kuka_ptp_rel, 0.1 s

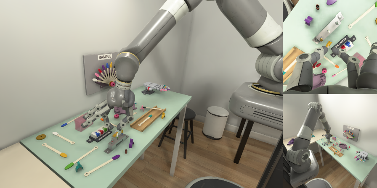R joints -37 43 8 97 -15 35 -16, 506 432 50, 10 14 -98, 57 80 17, 12, tips 0 -19 176, 30 124 157, 0 17 178, -30 124 157. Torso joints 756. Camera 63 788 423, 61 -70 -37, -74 -67 6

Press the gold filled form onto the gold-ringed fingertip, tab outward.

PTP_REL {A1 -0.02, A2 0.60, A3 -0.07, A4 -0.11, A5 0.06, A6 -0.57, A7 0.17}
GRIP(12.4)
